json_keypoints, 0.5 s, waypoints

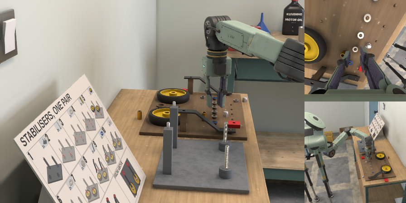R 676 -137 74, -1 0 -100, -97 -23 1, 28. Base. Camera 858 1385 551, 2 -95 -30, -100 -2 0
{"arm": {"points": [677.1, -137.1, 193.6, 699.3, -131.8, 73.4, 653.0, -142.8, 73.8]}, "base": [0.0, 0.0, 0.000]}

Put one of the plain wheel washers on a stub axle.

{"arm": {"points": [677.3, -138.5, 155.7, 700.0, -132.4, 35.6, 653.9, -143.8, 35.7]}, "base": [0.0, 0.1, 0.000]}
